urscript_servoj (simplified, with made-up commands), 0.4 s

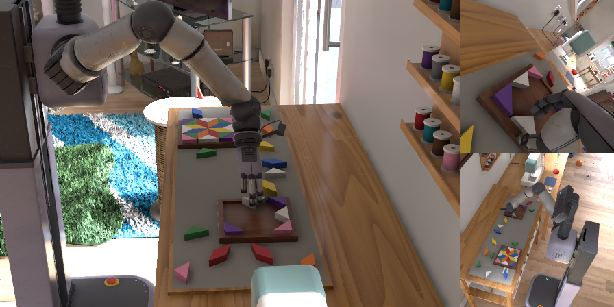R joints 131 27 5 96 -80 -56 133, 492 -359 41, 0 0 -100, 0 -100 0, 35, tips 13 15 105, 21 63 105, 5 63 106, -8 34 52. Torso joints 717. Base. Camera 377 -1762 839, 4 90 -44, 100 -5 -1
servoj([2.2858, 0.4670, 0.0818, 1.6677, -1.3985, -0.9833, 2.3137])
rq_move(144)
set_thumb([0.013, 0.015, 0.105])
set_index([0.021, 0.063, 0.105])
set_middle([0.005, 0.063, 0.106])
set_ring([-0.008, 0.034, 0.052])
set_torso([0.717])
set_base([0.000, 0.000, 0.0000])

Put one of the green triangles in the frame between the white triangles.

servoj([2.3439, 0.4055, 0.1449, 1.7450, -1.4054, -1.0004, 2.3023])
rq_move(124)
set_thumb([0.013, 0.012, 0.105])
set_index([0.020, 0.066, 0.105])
set_middle([0.005, 0.067, 0.105])
set_ring([-0.008, 0.034, 0.055])
set_torso([0.715])
set_base([0.000, 0.000, 0.0001])
